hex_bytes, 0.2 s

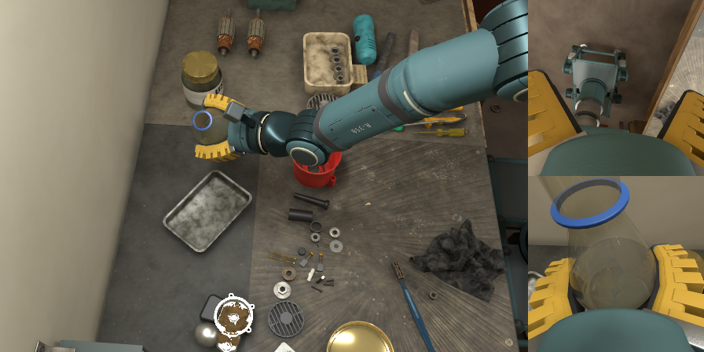R -92 735 505, -86 37 35, 18 -43 89, 58. L 650 612 -1, 0 100 0, -100 0 7, 87. Camera 921, 0 87 49, 100 0 0

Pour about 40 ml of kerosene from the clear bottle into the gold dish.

7956E35F37EA7FC6F6694800800800800800800009
